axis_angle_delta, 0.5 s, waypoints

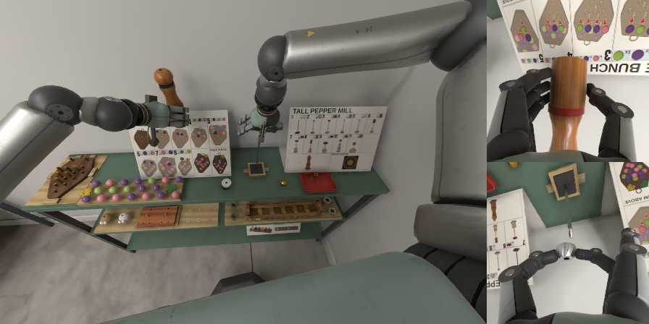R 605 -182 245, 43 -11 -90, 30 95 3, 23, tips 0 -23 129, 23 86 142, 0 17 131, -23 88 141. L 684 123 302, 75 -40 -53, 47 88 0, 52, tips 0 36 145, 23 -32 146, 0 -34 146, -23 -30 147. Base. Camera 133 -15 636, 64 -13 -76, -19 -98 0

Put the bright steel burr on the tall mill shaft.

right position: 0.3 1.1 0.0; rotation: 0.03 -1.00 0.00 0.1; gripper: 0.9; thumb: 0.0 1.4 -0.7; index: 0.0 0.1 0.0; middle: 0.0 -2.1 -1.2; ring: 0.0 0.1 0.0
left position: 0.0 0.0 0.1; rotation: 0.04 -0.11 0.99 0.4; gripper: 3.7; thumb: 0.0 -2.8 -0.8; index: 0.0 1.5 -0.3; middle: 0.0 1.6 -0.4; ring: 0.0 1.3 -0.3
base: 0.0 0.0 0.0
